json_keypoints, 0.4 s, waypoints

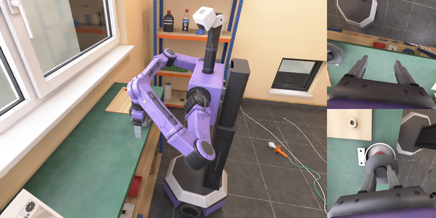R 367 214 889, 0 0 -100, -93 -37 0, 32. L 287 421 971, 0 0 -100, -12 99 0, 74. Base. Camera 19 1017 1528, 22 -79 -57, -96 -28 2
{"right": {"points": [366.8, 214.3, 1009.1, 391.4, 223.8, 889.2, 343.0, 204.3, 889.0]}, "left": {"points": [286.8, 421.1, 1091.4, 281.2, 468.3, 971.5, 292.3, 374.5, 971.3]}, "base": [0.0, 0.0, 0.000]}

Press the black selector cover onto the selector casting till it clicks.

{"right": {"points": [374.9, 191.1, 996.3, 384.9, 195.1, 876.3, 366.3, 187.6, 876.2]}, "left": {"points": [288.0, 420.2, 1092.0, 282.0, 467.9, 972.3, 293.2, 374.2, 971.6]}}
